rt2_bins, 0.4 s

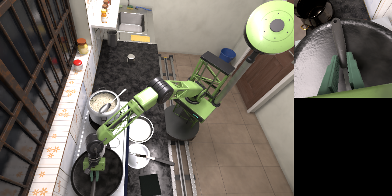R 1164 14 167, 40 43 -81, 73 -68 0, 19. Base. Camera 1191 269 1248, -50 -35 -79, -70 70 13

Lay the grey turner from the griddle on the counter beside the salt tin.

0 123 132 144 128 128 128 255 128 128 128
